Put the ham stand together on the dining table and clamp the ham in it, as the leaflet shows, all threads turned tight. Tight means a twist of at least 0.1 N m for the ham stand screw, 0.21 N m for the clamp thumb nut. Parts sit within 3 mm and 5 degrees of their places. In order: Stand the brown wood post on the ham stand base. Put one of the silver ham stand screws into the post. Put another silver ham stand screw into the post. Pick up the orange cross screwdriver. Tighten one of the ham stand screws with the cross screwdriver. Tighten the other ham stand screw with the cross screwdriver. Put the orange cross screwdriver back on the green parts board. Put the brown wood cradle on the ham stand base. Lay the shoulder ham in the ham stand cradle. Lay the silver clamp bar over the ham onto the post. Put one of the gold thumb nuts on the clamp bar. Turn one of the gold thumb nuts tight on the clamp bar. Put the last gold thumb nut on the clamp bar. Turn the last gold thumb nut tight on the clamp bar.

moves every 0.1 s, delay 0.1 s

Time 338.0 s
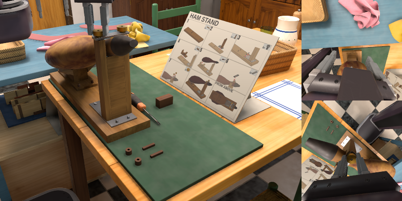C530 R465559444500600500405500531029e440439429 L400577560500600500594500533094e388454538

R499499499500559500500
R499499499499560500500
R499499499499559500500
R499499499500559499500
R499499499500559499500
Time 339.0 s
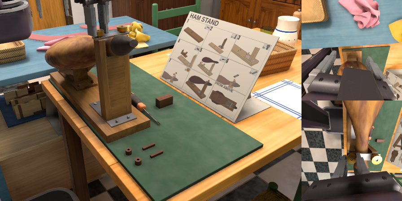C530 R465559444500600500583500556029e440439429 L400577560500600500594500533094e388454538

R500499499500559500500
R499499499500559500500
R499499499500559500500
R499499499499559500500
R499499499499556500500
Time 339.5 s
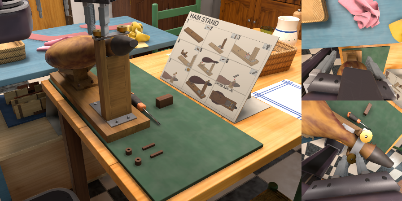C530 R465559444500600500587500451027e440439429 L400577560500600500594500533094e388454538

R499499499500536499500
hold
R499499499500504500500
hold
R499499499500502500532
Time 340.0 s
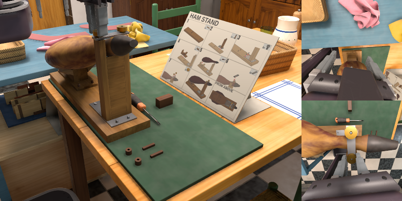C530 R466559444500600500569500427028e440439429 L400577560500600500594500533094e388454538

hold
hold
hold
R500498499
R500486499
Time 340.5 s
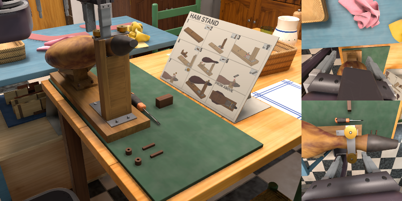C530 R465559444501600500568500426060e439439429 L400577560500600500594500533094e388454538

R500474499500499500534
R502471495500493500500e481486487
R505474489500485501500
R510483483500475501500
R514493478500466500500
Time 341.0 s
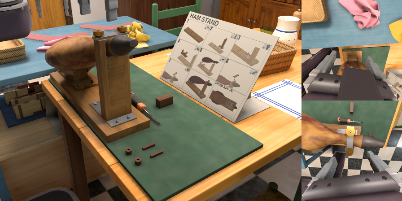C530 R468546440500600501582500443094e431433422 L400577560500600500594500533094e388454539

R516497474500462500500
R516497473499461500500
R516497474499460500500
R516497474499460500500
R515498474500460500500
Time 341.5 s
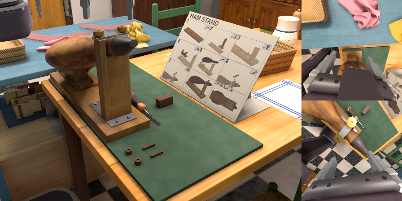C530 R477545427500600501599500512094e434434418 L400577560500600500594500533094e388454539

R514500475500461500500
R514502476499461499500
R514504476499460499500
R514505476500460500500
R513505477500461500500
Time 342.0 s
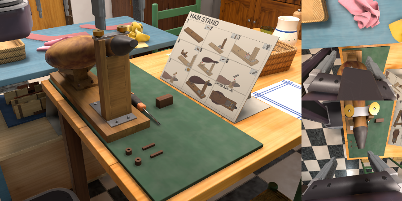C530 R486546413499600501559500581094e441436415 L400577560500600500594500533094e388454539

R513505477499461499500
R512505478499461499500
R511505480499464500500
R510504481499468500500
R508503484500474500500
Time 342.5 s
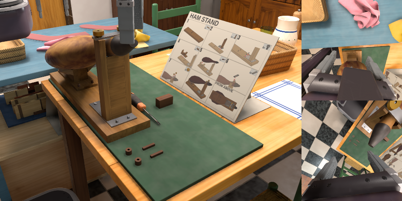C530 R492549404499600500502500600094e448439410 L400577560500600500594500533094e388454539

R507502488500480500500
R505502491499485499500
R502501493499490499500
R500500497500495500500
hold
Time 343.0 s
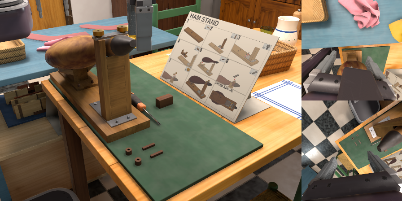C530 R495550399499600500477500597094e451440408 L400577560500600500594500533094e388454539

hold
hold
hold
hold
R499499499
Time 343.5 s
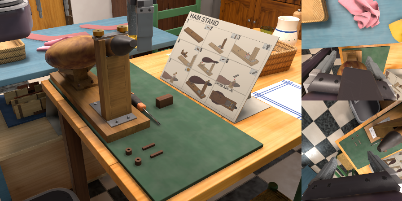C530 R495550399499600500477500597094e451440408 L400577560500600500594500533094e388454539

hold
hold
hold
hold
hold
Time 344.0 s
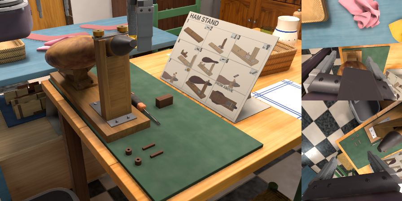C530 R495550399499600500477500597094e451440408 L400577560500600500594500533094e388454539

done
